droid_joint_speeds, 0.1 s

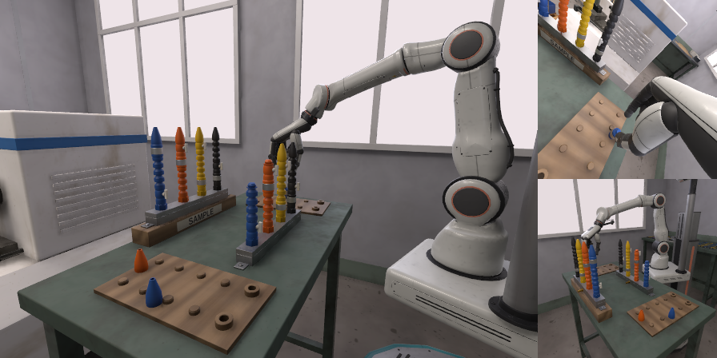R joints -2 3 104 12 50 -55, 621 108 948, -1 1 -100, 86 51 -1, 22, tips 21 36 176, 21 98 178, 9 61 105, -14 57 94, -31 56 84. Torso joints 352. Base. Camera -70 804 1108, 73 -65 -20, -66 -75 1

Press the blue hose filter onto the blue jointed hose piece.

[0.08, 0.18, 0.02, 0.22, -0.17, -0.21, 0.83, 0.000, 0.000, 0.000, 0.000, 0.000, 0.000, 0.000, 0.000, 0.000, 0.000, 0.000, 0.000, 0.000, 0.000, 0.000, 0.000, 0.000, 0.000, 0.00]
